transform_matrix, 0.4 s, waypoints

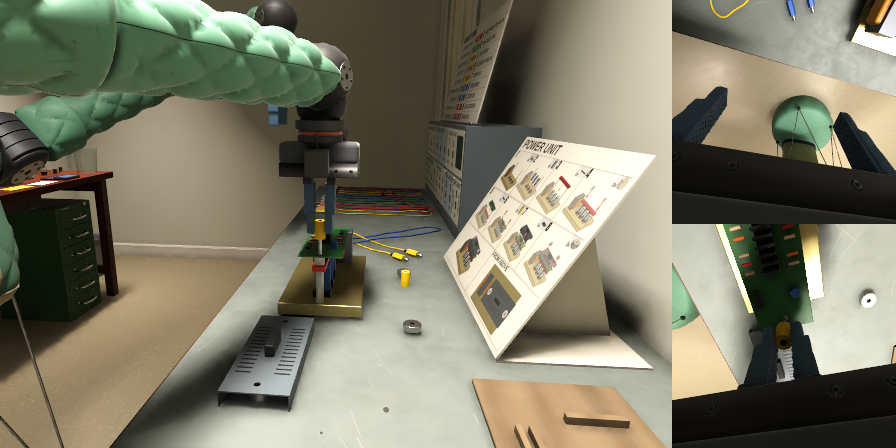R 793 -72 947, 0 0 -100, 100 -5 0, 15. L 672 310 1091, 0 1 -100, 0 -100 -1, 110. Camera 841 -711 1107, -4 97 -24, 100 4 1
right matrix: 0.052 0.999 0.001 0.793 0.999 -0.052 -0.002 -0.072 -0.002 0.001 -1.000 0.947; gripper: 0.015
left matrix: 1.000 -0.001 -0.002 0.672 -0.001 -1.000 0.009 0.310 -0.002 -0.009 -1.000 1.091; gripper: 0.110

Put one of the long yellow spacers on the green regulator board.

right matrix: 0.048 0.999 0.000 0.793 0.999 -0.048 0.004 -0.072 0.004 -0.001 -1.000 0.924; gripper: 0.000
left matrix: 1.000 -0.001 -0.001 0.672 -0.001 -1.000 0.010 0.310 -0.001 -0.010 -1.000 1.091
